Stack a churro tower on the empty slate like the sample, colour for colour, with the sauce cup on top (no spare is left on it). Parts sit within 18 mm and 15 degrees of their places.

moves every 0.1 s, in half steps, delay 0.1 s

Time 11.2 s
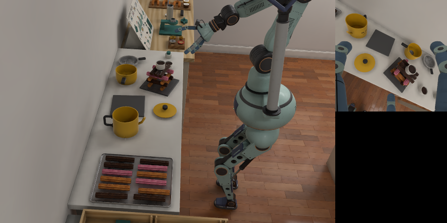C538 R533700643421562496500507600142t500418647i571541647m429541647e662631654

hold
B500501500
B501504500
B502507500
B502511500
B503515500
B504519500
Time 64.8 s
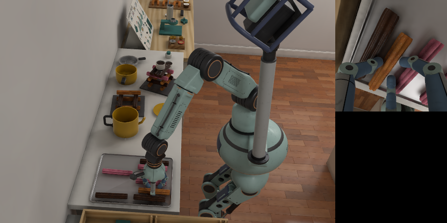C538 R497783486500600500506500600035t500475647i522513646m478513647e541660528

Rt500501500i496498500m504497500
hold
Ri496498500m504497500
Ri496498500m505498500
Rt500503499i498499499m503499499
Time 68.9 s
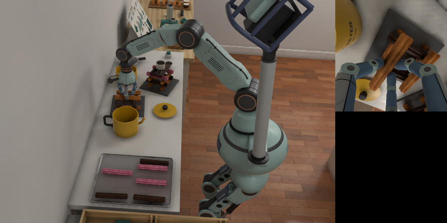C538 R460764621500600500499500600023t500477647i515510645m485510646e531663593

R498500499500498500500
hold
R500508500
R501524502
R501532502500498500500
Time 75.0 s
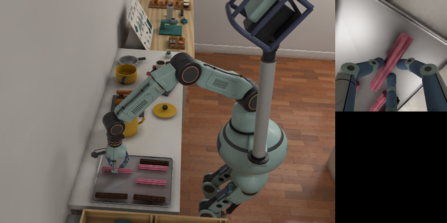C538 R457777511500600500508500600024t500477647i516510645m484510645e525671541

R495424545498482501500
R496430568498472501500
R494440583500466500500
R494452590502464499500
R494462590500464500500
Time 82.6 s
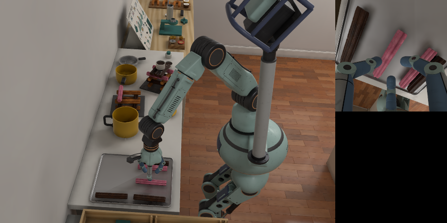C538 R494773498500600500508500600039t500473646i524514647m476514647e543653537

R499550498
R500536500
R502520499
hold
R500500500
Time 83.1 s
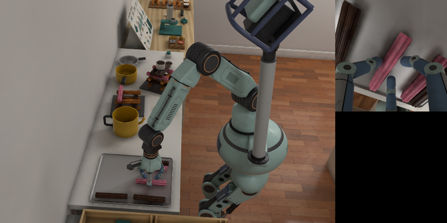C538 R494783498500600500508500600039t500473646i524514647m476514647e539658534

Rt500506500i495497500m504497500
Rt500510500i491495500
Rt500505500i496498500m504497500
Rt500499500i495497500m505497500
hold
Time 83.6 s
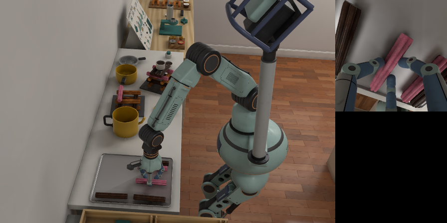C538 R494783498500600500508500600031t500477647i520512647m479512647e539658534

Rt500503499i498498499m502499499
Rt500507498i495496497m505497497
hold
Rt500506498
R500498500
R500494500
R499474502
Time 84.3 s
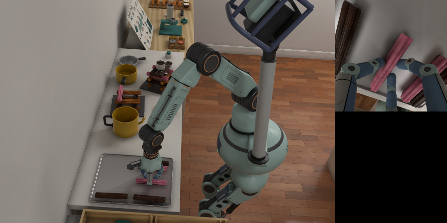C538 R494782498500600500508500600024t500478647i516510646m484510645e539657534

R498454509500496500500
R494446535500486500500
R488446564500476500500
R484450584500470500500
R480456594500466500500
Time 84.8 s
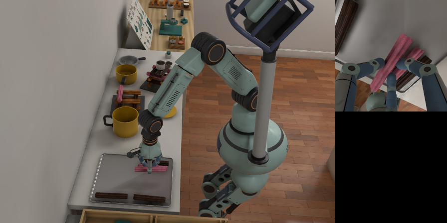C538 R492770508500600500495500600024t500478647i516510646m484510645e544651541

R480462600500464500500
R480466600500464500500
R480468600500464500500
R481472602500464500500
R481474602502462499500
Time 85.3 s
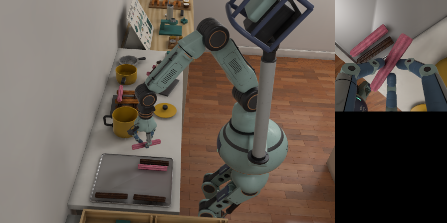C538 R487760535500600499462501593024t500478647i516510646m484510645e548643556

R481474602502462499500
R481478602500462500500
R479478604501462502500
R480480600502464501500
R482482599502464499500
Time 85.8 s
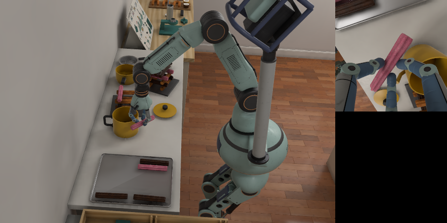C538 R481754563500600499433500574024t500478647i516510646m484510645e551641567

R481486602500462500500
R479486603501462502500
R481488602502464501500
R481492602502462501500
R481496602500462500500
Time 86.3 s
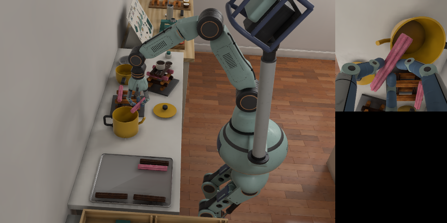C538 R476750591500600499411500547024t500478647i516510646m484510645e549643576

R481498602500462500500
R483502601502464501500
R483508601502464501500
R482518593501466502500
R484530584501468502500
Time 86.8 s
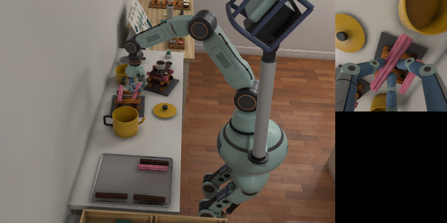C538 R471751618500600499401500513024t500478647i516510646m484510645e543650588

R489536560502478499500
R493538533502488499500
R498524513
R501506504501498502500
R502500499
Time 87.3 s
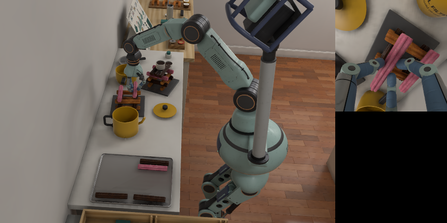C538 R469758630500600500400500499024t500478647i516510646m484510645e537658596

hold
R498502499
R499516498
R501530498
R501532498
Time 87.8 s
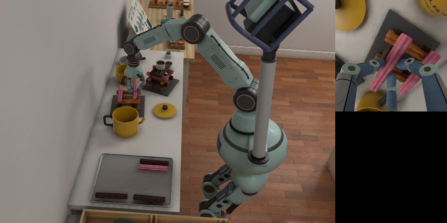C538 R469762630500600500400500498024t500478647i516510646m484510645e536659596

R502524499
R502514499t500503499i499499499m500499500
Rt500499499i503501500m497501500
Rt500497500i506502501m494502501
Rt500497500i506502501m494502501
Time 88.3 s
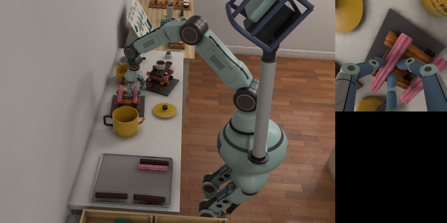C538 R469765630500600500400500498026t500477646i517511646m483511645e535660596

Rm495502501
R500496500m498501501
R499478498
R500456494500504500500
R508446472500514500500
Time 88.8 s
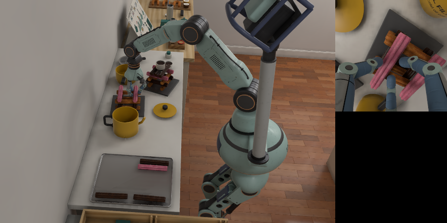C538 R469760629500600500400500499035t500475647i522513647m478513647e537658595

R515450447500524500500
R518462430499532498500
R519476423499534498500
R520486421499536498500
R520490423499536498500
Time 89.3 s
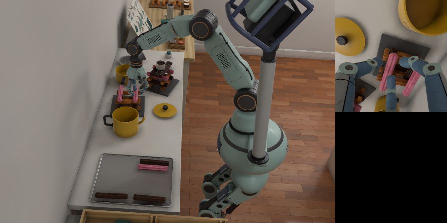C538 R473752613500600500403500524035t500475647i522513647m478513647e543649588

R520494423499536498500
R520498421500536500500
R520500421500536500500
R522502422499536498500
R520506423498536499500
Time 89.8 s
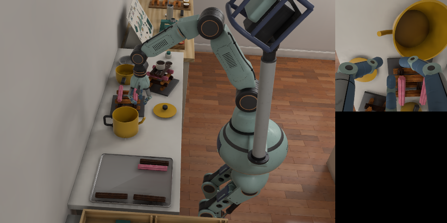C538 R479751592500600501417499556035t500475647i522513647m478513647e549643578

R520508421498536501500
R522508420500536500500
R522510422499536498500
R520512423498536499500
R520514423498536501500
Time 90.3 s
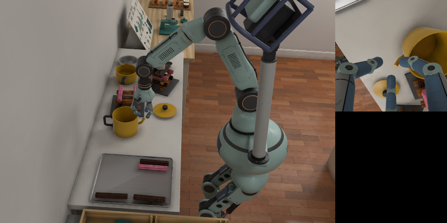C538 R485754570500600500440500580035t500475647i522513647m478513647e553640571

R520516423500536500500
R520518423499536498500
R522522422499536498500
R522526420500538500500
R522530420500538500500
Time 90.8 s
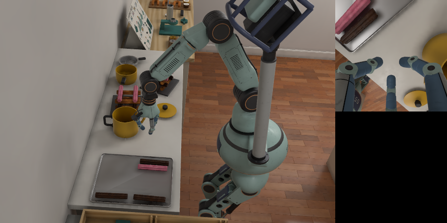C538 R491759549500600500471500596035t500475647i522513647m478513647e554639564

R520532423498536501500
R520538427498534501500
R518544436500530500500
R515544452500522500500
R509538468498514501500
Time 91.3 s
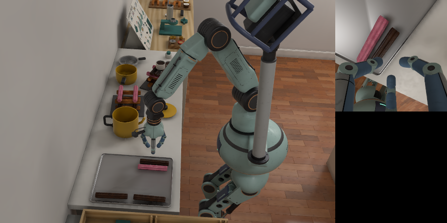C538 R496769530500600501501499600035t500475647i522513647m478513647e550643554

R504522486498508499500
hold
R501500502500500500500
hold
R500500500
